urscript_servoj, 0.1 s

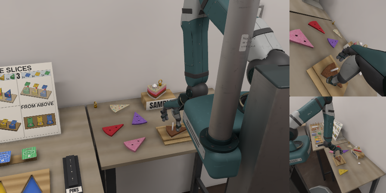R joints -22 54 139 -49 -3, 399 149 62, 1 -3 -100, 92 40 0, 70, tips 15 4 124, 21 89 125, 4 90 125. Torso joints 770. Base. Camera -562 445 785, 84 -16 -51, -17 -98 2
servoj([-0.3781, 0.9342, 2.4206, -0.8603, -0.0464])
rq_move(69)
set_thumb([0.015, 0.004, 0.124])
set_index([0.021, 0.089, 0.125])
set_middle([0.004, 0.090, 0.125])
set_torso([0.770])
set_base([0.000, 0.000, 0.0000])

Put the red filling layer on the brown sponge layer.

servoj([-0.4104, 0.8638, 2.4637, -0.8937, -0.0414])
set_thumb([0.015, 0.005, 0.124])
set_base([0.000, 0.000, 0.0004])
